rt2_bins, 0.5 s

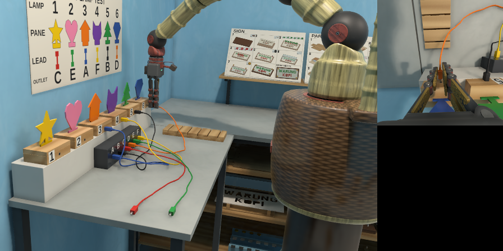R 728 -311 125, 0 1 -100, -2 100 1, 12. Base. Camera 206 1171 471, 23 -94 -27, -97 -25 6

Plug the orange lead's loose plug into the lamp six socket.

0 139 128 128 127 128 128 255 128 128 128
